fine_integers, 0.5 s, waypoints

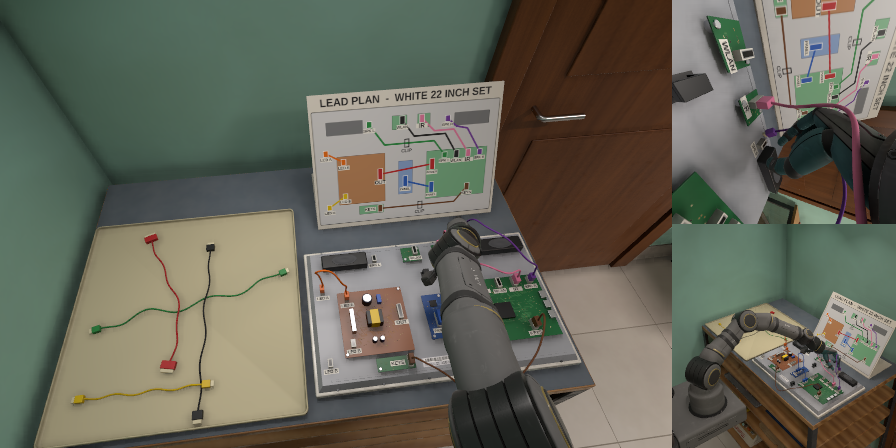R 668 -101 909, 0 -62 -79, 100 -1 0, 12, tips 12 22 104, 13 57 105, 5 37 62. Base. Camera 255 233 1601, 58 -7 -81, -12 -99 0
66756,-10132,90896,18423,18306,-6373,1183,1236,2231,10449,1309,5662,10503,517,3686,6216,0,0,0

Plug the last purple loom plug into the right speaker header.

66567,-8660,93778,18419,18301,-6391,1166,1254,2247,10448,1301,5681,10502,512,3645,6197,-5,-9,0
